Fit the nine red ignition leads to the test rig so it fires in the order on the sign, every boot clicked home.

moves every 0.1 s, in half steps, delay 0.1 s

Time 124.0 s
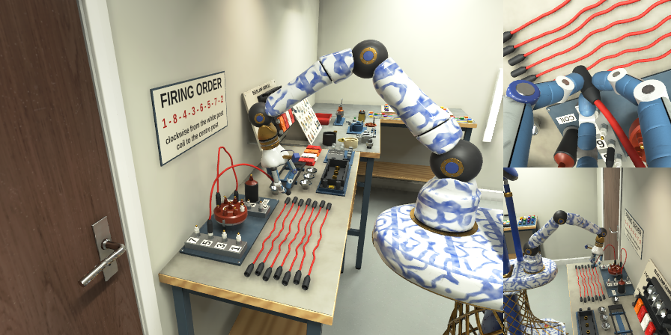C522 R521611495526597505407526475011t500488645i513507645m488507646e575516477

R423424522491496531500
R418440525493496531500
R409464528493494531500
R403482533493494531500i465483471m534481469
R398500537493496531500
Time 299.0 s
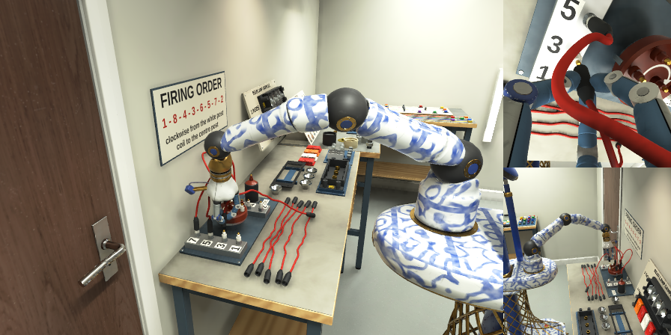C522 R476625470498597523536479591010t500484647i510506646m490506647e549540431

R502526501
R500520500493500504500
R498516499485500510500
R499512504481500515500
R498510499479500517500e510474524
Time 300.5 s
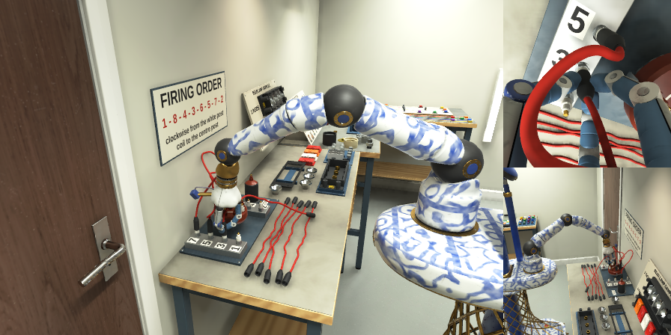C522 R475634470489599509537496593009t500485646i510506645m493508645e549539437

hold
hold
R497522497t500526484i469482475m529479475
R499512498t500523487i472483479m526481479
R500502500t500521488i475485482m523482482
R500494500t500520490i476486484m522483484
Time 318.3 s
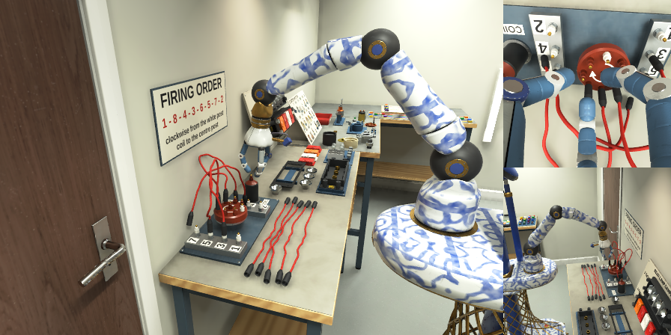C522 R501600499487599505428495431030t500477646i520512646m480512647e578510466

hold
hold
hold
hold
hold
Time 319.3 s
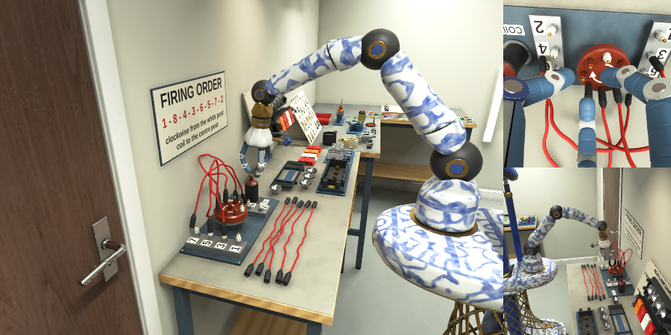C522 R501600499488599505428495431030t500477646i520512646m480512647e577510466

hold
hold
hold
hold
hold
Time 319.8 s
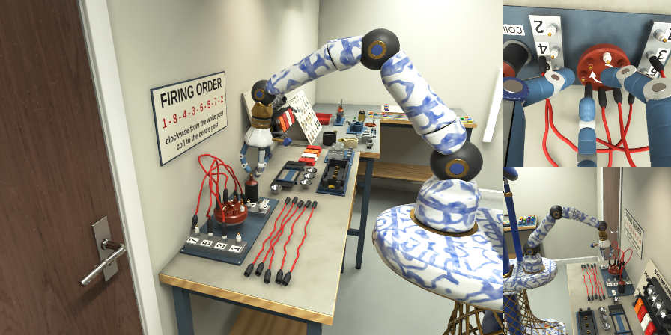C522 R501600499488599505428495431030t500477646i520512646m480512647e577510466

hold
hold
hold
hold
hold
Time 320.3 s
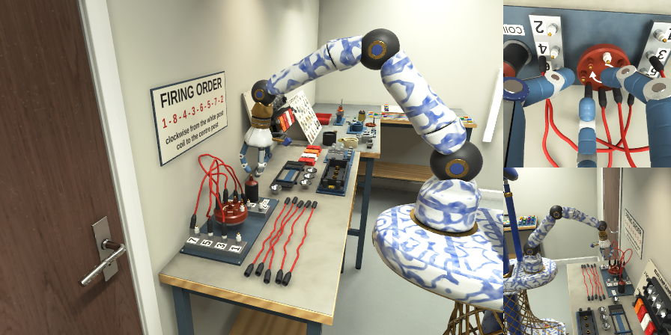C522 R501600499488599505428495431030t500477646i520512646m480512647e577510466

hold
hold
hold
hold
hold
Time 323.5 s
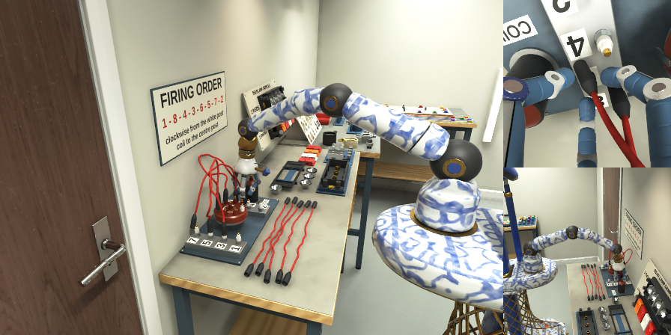C522 R489635529490599504408493461030t500477646i520512646m480512647e558544485

R500506500
hold
hold
hold
Rt500504500i496497500m505497500
hold
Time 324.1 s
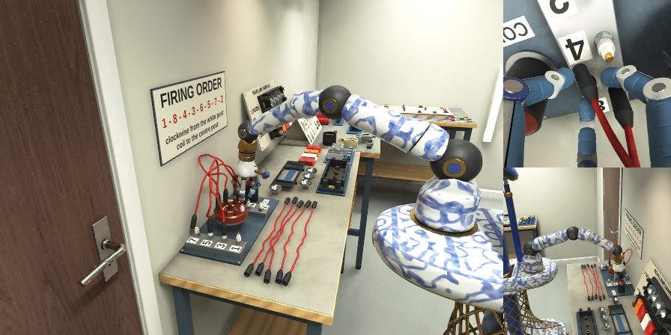C522 R489637529490599505408492461030t500477646i520512646m480512647e558546485

Rt500504500
Rt500504500i496497500m505497500
Rt500504500i496498500m505497500
Rt500504500i496498500m505497500
Rt500504500i498499500m501499499
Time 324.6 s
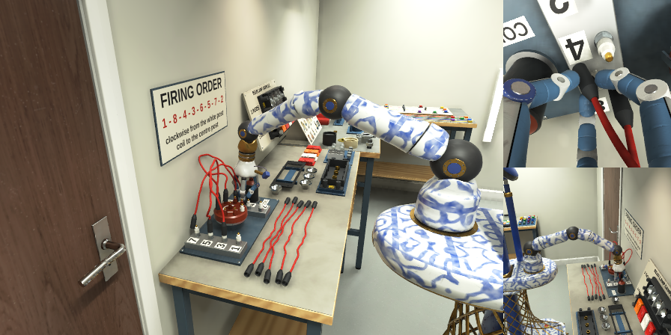C522 R489637529490599505408492461017t500483646i515508647m487508647e558545485

Rt500505497i492495496m509495495
Rt500517491i478487485m523487484
Rt500526482i466481471m534481471
Rt500528481i464480469m535480468
Ri465481470
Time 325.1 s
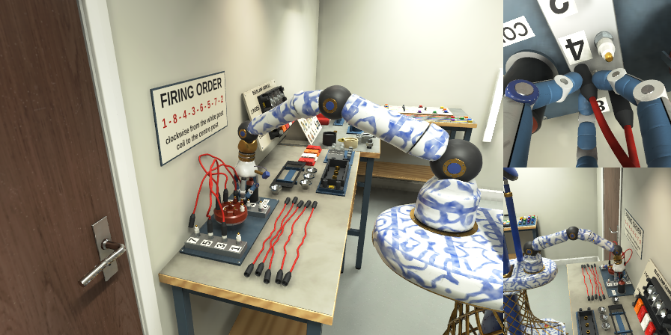C522 R489637529490599505408492461011t500486646i513507646m489506646e558545485

Rm534481469
hold
hold
R500492500
R502484501
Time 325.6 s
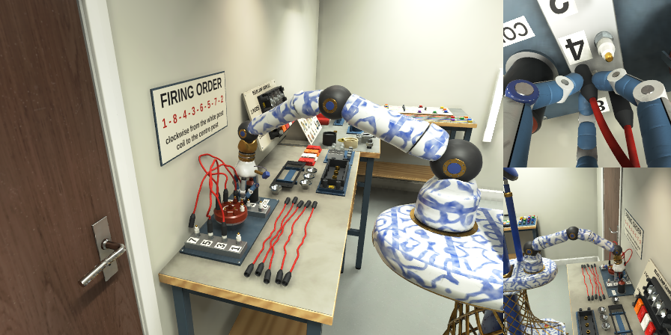C522 R489637529490599505408492461010t500487645i513507646m489506646e558545485

R504470499
R508460500500502500500
R512446501501504498500
R518438503499506498500
R525430501497508497500
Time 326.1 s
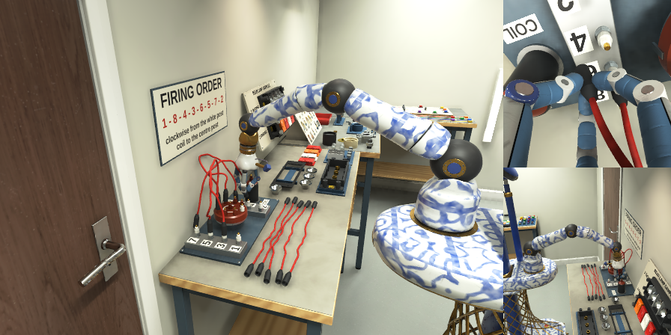C522 R491629530490599505408493462010t500487645i513507646m489506646e560540484

R529426500497510495500
R532424497498510493500
R535424495498508491500
R538426492498508491500
R539428488499508489500
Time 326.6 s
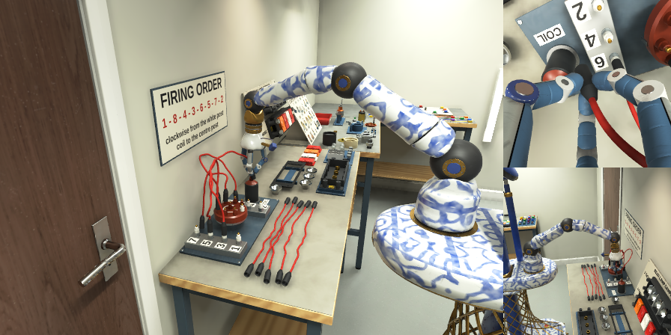C522 R498610529495600504405496469010t500487645i513507646m489506646e566529482

R540428484499508489500
R540428484499506489500
R539428486499506489500
R539432486499506487500
R538436484501508488500
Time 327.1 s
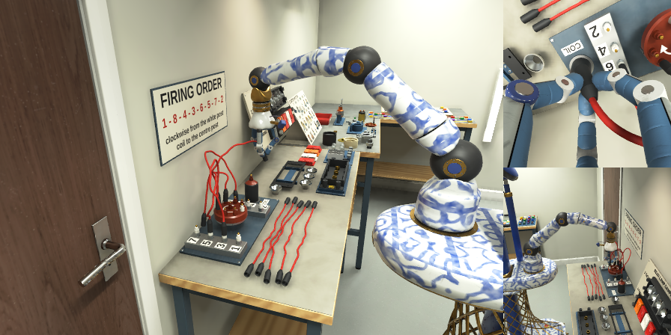C522 R509591525503600503403504476010t500487645i513507646m489506646e572519477

R536438483501506488500
R537440481499506487500
R537446481499506487500
R535450481501506488500
R533450480501504488500t500526483i465481470m535482470
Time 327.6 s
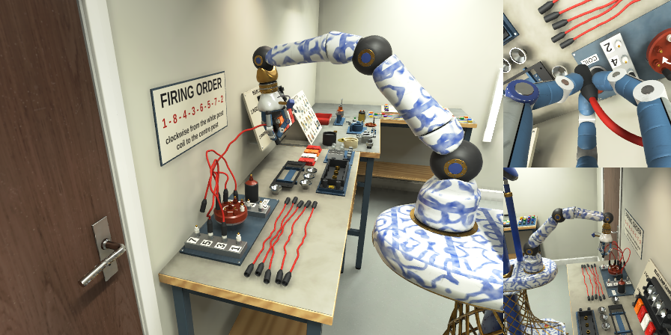C522 R519576521514599504403514482010t500487645i513507646m489506646e576513472

R530452482501504488500
R527458485501504490500
R520470489500504492500
R513480491502502494500
R505490495
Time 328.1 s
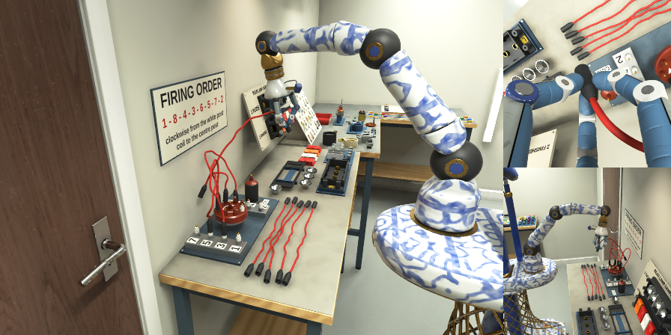C522 R527565517522597504404523486010t500487645i513507646m490506646e579510469

hold
hold
hold
Ri464482469
hold
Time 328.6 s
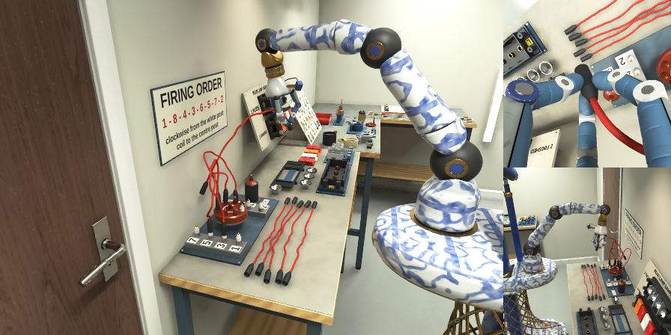C522 R528564516524597505404524486010t500487645i513507646m490506646e579509468

hold
R504494499
R507488496500502500500
R515478492
R520470487499502498500
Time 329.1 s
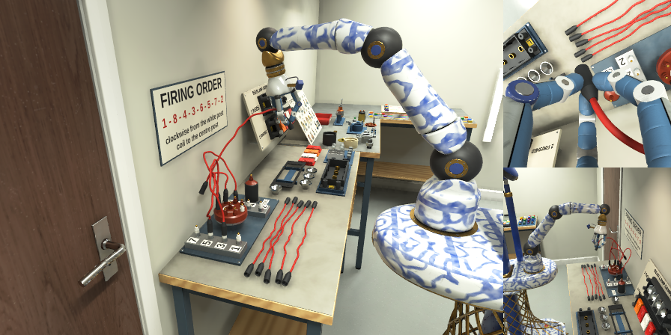C522 R528563516524597505404524487010t500488645i512507646m489506646e580509468

R525462484499502498500
R525460484501504498500
R527458485501504498500
R528460483499504496500
R530464482499506498500
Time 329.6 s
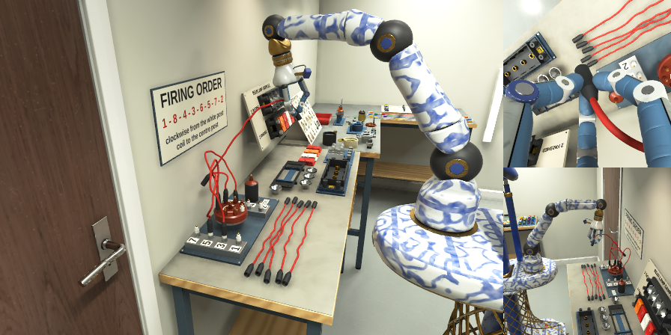C522 R534554512525597504404526489010t500488645i512507646m489506646e585505465

R533468480501508498500
R540472478500512500500
R542478477500516500500
R543482475499516502500
R540484476499516502500
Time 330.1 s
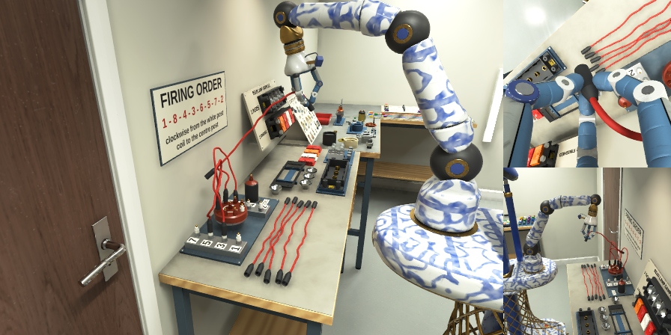C522 R544546506527596502404527498010t500488645i512508646m489506646e592500460

R538486477499520502500
R534490483500526500500
R527494487500532500500
R521498491499534502500
R516502494499534502500
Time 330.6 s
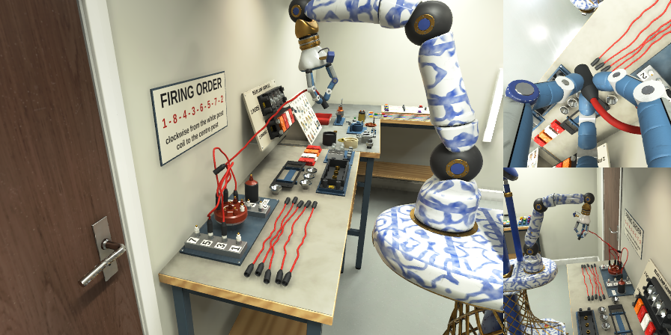C522 R553544501525597497405525518010t500488645i512508646m489507646e601496456

R514502496499532502500
R509502498500526500500
R506502500500516500500
R504500499500508500500
hold
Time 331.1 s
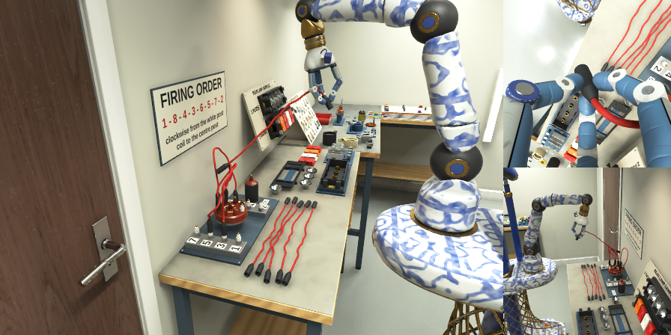C522 R556544500523597491412525540010t500488645i512508646m489507646e603495456

hold
hold
hold
R498490501501498504500
R495480503501494504500
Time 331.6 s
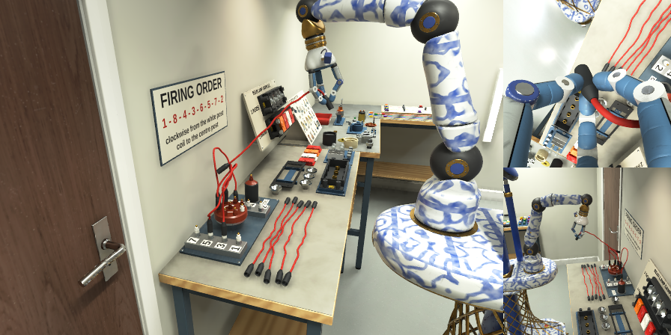C522 R556544500523597490412524541010t500488645i512508646m489507646e604495456

R493468504502492507500
R490460506502490507500t500525484i464481468m536482469
R488456505502488507500
R488456505502486507500
R488456507504488509500
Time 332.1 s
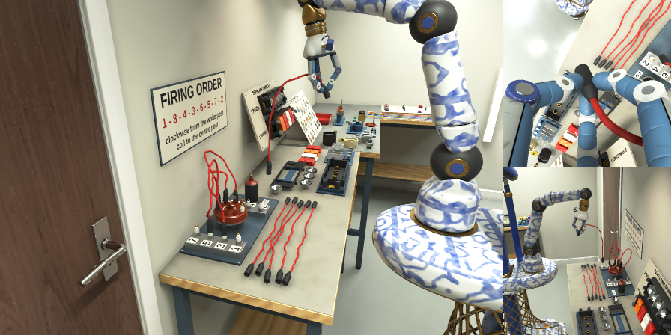C522 R553535501518598494408519534010t500488645i512508646m489507646e603495456

R490458507504488509500
R492466506502490507500
R493476502501492504500
R496486501
hold
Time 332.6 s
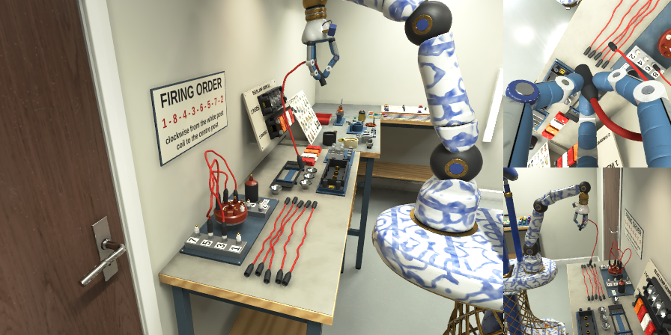C522 R551526502512599497404512526010t500488645i512508646m490507646e601496458

hold
hold
hold
hold
hold
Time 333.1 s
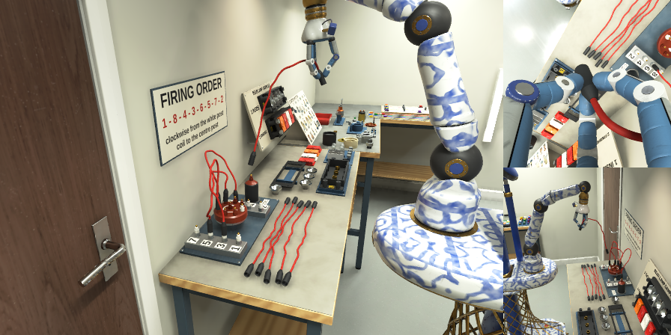C522 R551526502512599497404512526010t500488645i512508646m490507646e601496458

hold
hold
hold
hold
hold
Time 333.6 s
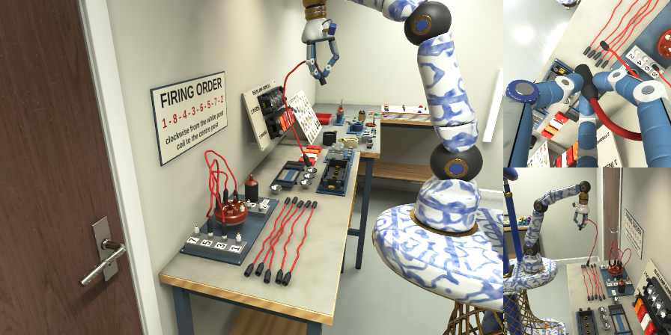C522 R551526502512599497404512526010t500488645i512508646m490507646e601496458

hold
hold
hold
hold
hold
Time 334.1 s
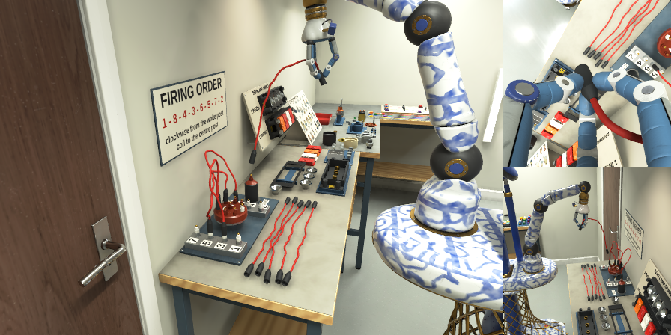C522 R551526502512599497404512526010t500488645i512508646m490507646e601496458

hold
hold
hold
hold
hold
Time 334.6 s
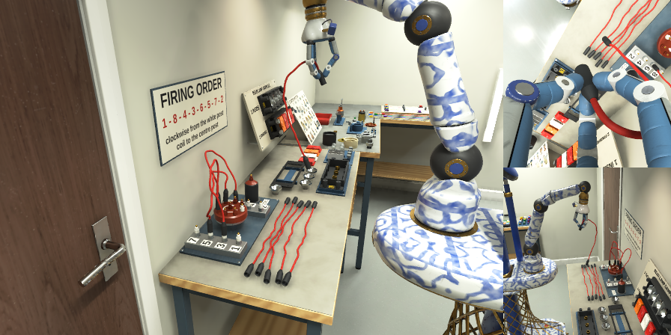C522 R551526502512599497404512526010t500488645i512508646m490507646e601496458

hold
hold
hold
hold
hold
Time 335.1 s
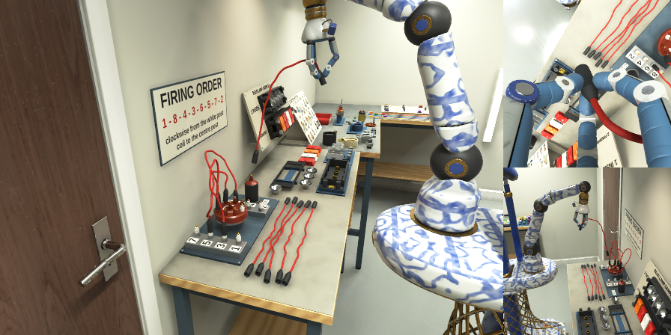C522 R551526502512599497404512526010t500488645i512508646m490507646e601496458

Rt501524484i463481467m536483469
hold
hold
hold
hold
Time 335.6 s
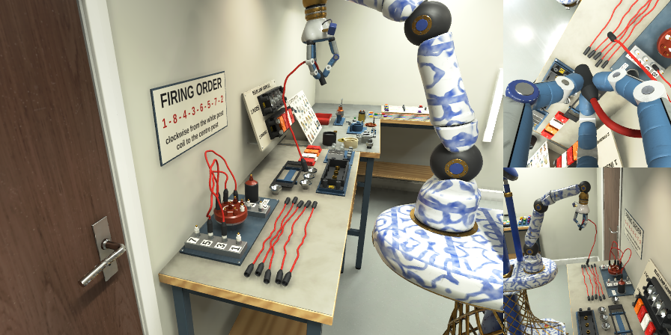C522 R551526502512599497404512526010t500488645i512508646m490507646e601496458

hold
hold
hold
hold
hold
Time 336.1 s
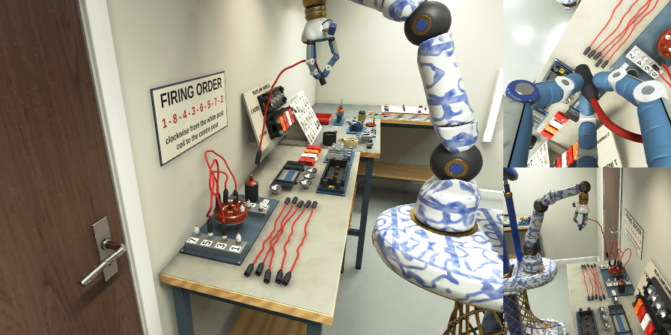C522 R551526502512599497404512526010t500488645i512508646m490507646e601496458

hold
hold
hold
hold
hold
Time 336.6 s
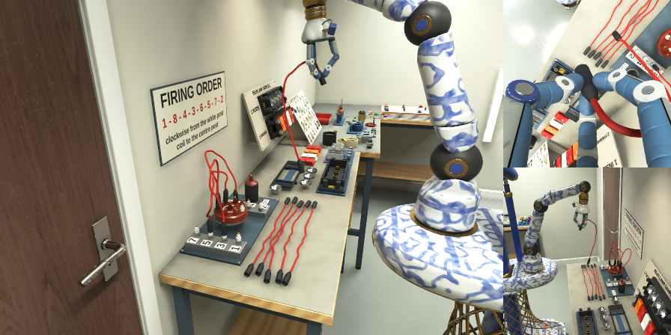C522 R551526502512599497404512526010t500488645i512508646m490507646e601496458

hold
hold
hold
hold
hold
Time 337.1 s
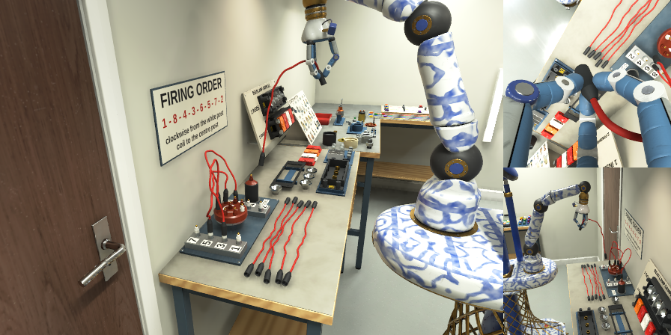C522 R551526502512599497404512526010t500488645i512508646m490507646e601496458

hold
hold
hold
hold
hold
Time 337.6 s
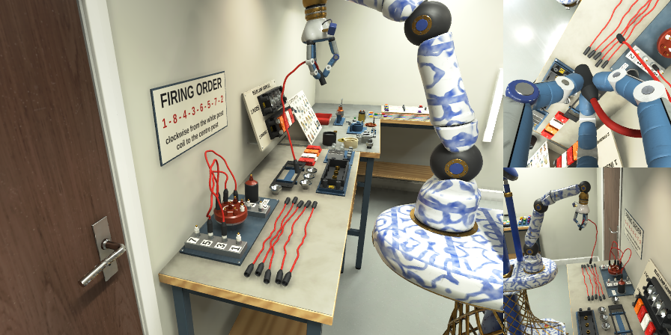C522 R551526502512599497404512526010t500488645i512508646m490507646e601496458

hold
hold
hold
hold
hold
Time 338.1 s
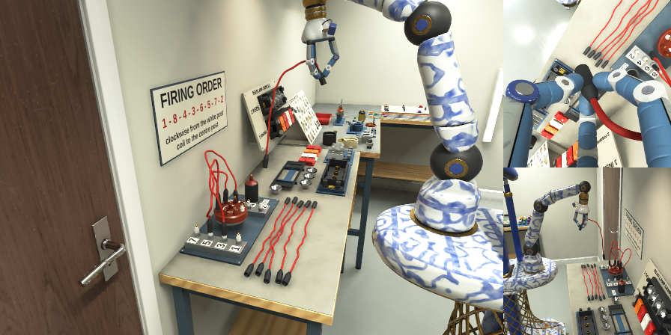C522 R551526502512599497404512526010t500488645i512508646m490507646e601496458

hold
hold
Rt501524485
hold
hold
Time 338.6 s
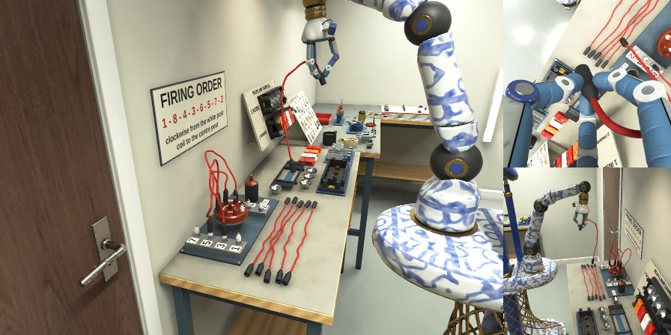C522 R551526502512599497404512526010t500488645i512508646m490507646e601496458

hold
hold
hold
hold
hold
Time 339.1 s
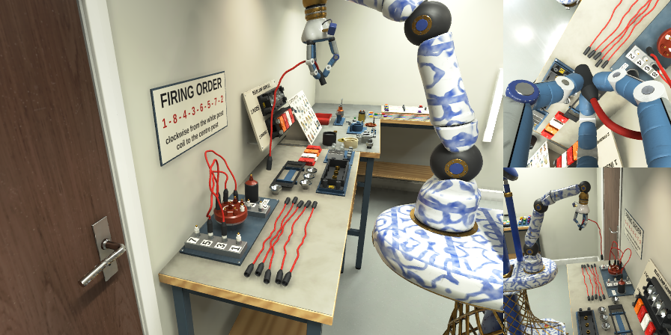C522 R551526502512599497404512526010t500488645i512508646m490507646e601496458

hold
hold
hold
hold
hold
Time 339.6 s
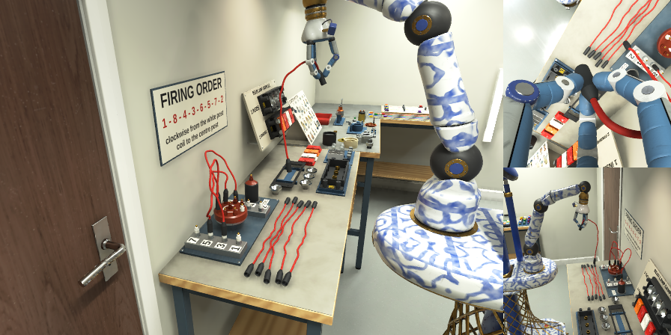C522 R551526502512599497404512526010t500488645i512508646m490507646e601496458

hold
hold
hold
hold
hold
